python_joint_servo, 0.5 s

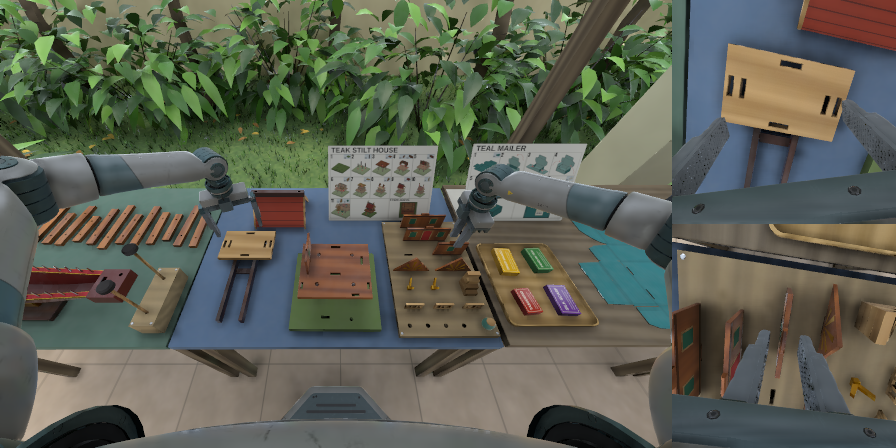R joints 71 53 -92 85 -101 71 -56, 626 -411 877, 0 0 -100, -100 0 0, 32. L joints 83 43 -108 83 87 -67 61, 660 330 902, 0 0 -100, 34 -94 0, 128. Torso joints 829. Base. Head 0 50. Camera 134 0 1550, 64 0 -77, 0 -100 0
right.servo_j([1.237, 0.923, -1.610, 1.482, -1.754, 1.244, -0.983])
right.gripper.move(0.032)
left.servo_j([1.454, 0.750, -1.883, 1.447, 1.526, -1.173, 1.072])
left.gripper.move(0.128)
torso.move(0.829)
base.move(0.000, 0.000, 0.000)
head.move(0.000, 0.872)

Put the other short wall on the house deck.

right.servo_j([1.183, 0.887, -1.620, 1.420, -1.780, 1.190, -0.994])
